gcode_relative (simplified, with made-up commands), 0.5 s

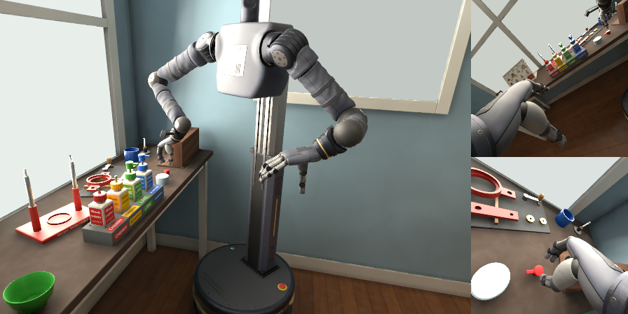R 266 -310 849, 0 0 -100, 26 -97 0, 34, tips 15 22 124, 24 71 125, 6 72 125, -10 40 66, -21 39 60. L 290 431 1015, 18 -19 -96, -65 72 -26, 96, tips 15 12 123, 21 -106 124, 4 -106 125, -13 -107 122, -28 -104 102. Base. Camera 904 925 1362, -62 -71 -33, -76 65 4

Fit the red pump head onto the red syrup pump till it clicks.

T1 G91 G1 X-0.8 Y2.4 Z-12.9 A-0.1 B0.1 C0.3 S34.1
